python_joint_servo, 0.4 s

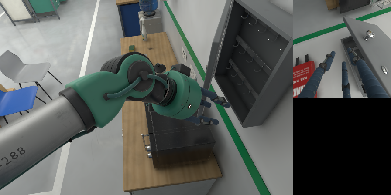R joints -41 -28 44 79 -32 45 28, 626 371 1633, 73 14 -67, -37 90 -22, 50. Torso joints 292. Camera 437 89 2034, 1 68 -74, 99 -11 -9
arm.servo_j([-0.713, -0.484, 0.767, 1.385, -0.552, 0.787, 0.481])
arm.gripper.move(0.050)
torso.move(0.292)

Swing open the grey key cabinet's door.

arm.servo_j([-0.542, -0.421, 0.773, 1.411, -0.011, 0.516, 0.114])
